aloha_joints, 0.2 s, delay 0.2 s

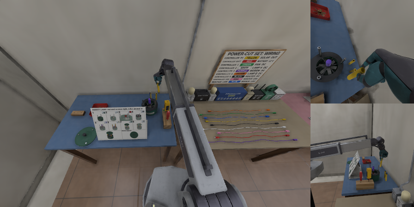R joints -24 97 249 15 -74 -35, 740 366 292, -9 -14 -99, 53 83 -17, 0, tips 15 36 122, 15 65 122, 7 34 79, -8 30 71, -17 31 63. Torso joints 717. Base. Camera 29 192 893, 62 17 -77, 27 -96 0
[-0.417, 1.696, 0.249, 0.264, -1.296, -0.605, 0.00, 0.015, 0.036, 0.122, 0.015, 0.065, 0.122, 0.007, 0.034, 0.079, -0.008, 0.030, 0.071, -0.017, 0.031, 0.063, 0.717, 0.000, 0.000, 0.000]

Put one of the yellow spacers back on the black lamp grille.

[-0.502, 1.707, 0.195, 0.194, -1.353, -0.506, 0.00, 0.015, 0.040, 0.120, 0.016, 0.062, 0.122, 0.007, 0.034, 0.078, -0.008, 0.029, 0.070, -0.017, 0.031, 0.064, 0.717, 0.000, 0.000, 0.000]
